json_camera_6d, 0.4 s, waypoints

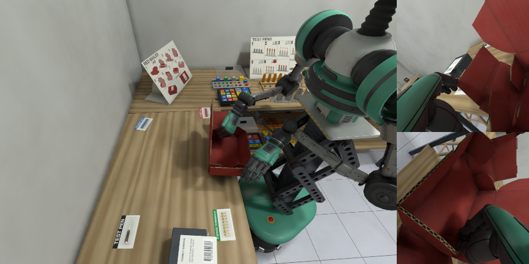R 113 16 948, -54 43 72, -19 77 -61, 0, tips 16 40 124, 21 52 126, 2 48 124, -12 45 121, -27 49 109. L 213 157 733, -27 85 46, 69 -16 70, 96, tips 15 12 123, 21 -106 124, 4 -106 125, -13 -107 122, -28 -104 102. Base. Camera 713, -1 -72 -69
{"right": {"position": [0.113, 0.016, 0.948], "rotation": [0.822, 0.462, 0.332, -0.190, 0.773, -0.605], "gripper": 0.000, "thumb": [0.016, 0.040, 0.124], "index": [0.021, 0.052, 0.126], "middle": [0.002, 0.048, 0.124], "ring": [-0.012, 0.045, 0.121], "little": [-0.027, 0.049, 0.109]}, "left": {"position": [0.213, 0.157, 0.733], "rotation": [-0.668, -0.510, 0.542, 0.692, -0.159, 0.704], "gripper": 0.096, "thumb": [0.015, 0.012, 0.123], "index": [0.021, -0.106, 0.124], "middle": [0.004, -0.106, 0.125], "ring": [-0.013, -0.107, 0.122], "little": [-0.028, -0.104, 0.102]}, "base": [0.000, 0.000, 0.000]}

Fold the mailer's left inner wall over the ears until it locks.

{"right": {"position": [0.114, 0.024, 0.958], "rotation": [0.833, 0.446, 0.328, -0.184, 0.783, -0.594], "gripper": 0.000, "thumb": [0.022, 0.081, 0.097], "index": [0.018, 0.024, 0.111], "middle": [0.005, 0.040, 0.119], "ring": [-0.012, 0.042, 0.119], "little": [-0.028, 0.049, 0.109]}, "left": {"position": [0.197, 0.172, 0.740], "rotation": [-0.484, -0.601, 0.636, 0.821, -0.061, 0.568], "gripper": 0.096, "thumb": [0.015, 0.012, 0.123], "index": [0.021, -0.105, 0.125], "middle": [0.004, -0.106, 0.125], "ring": [-0.013, -0.107, 0.122], "little": [-0.028, -0.104, 0.102]}, "base": [0.000, 0.000, 0.000]}
